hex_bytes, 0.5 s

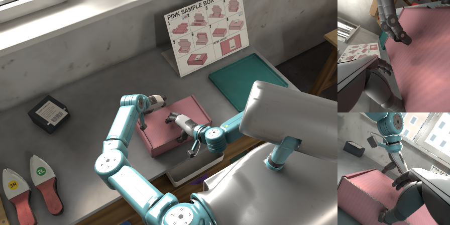R 18 1070 648, -42 88 22, -48 -42 77, 72, tips 15 2 124, 21 89 125, 4 89 126. L -71 1090 762, -18 94 29, -82 2 -57, 86, tips 14 4 124, 21 -97 125, 5 -97 125. Base. Camera 1931, 0 82 57, 100 0 0

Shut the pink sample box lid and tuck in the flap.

80E79F7DC80080080048680A8097FC8008008008008008008008008008008008001D17F67F880C800800800800800800800800800
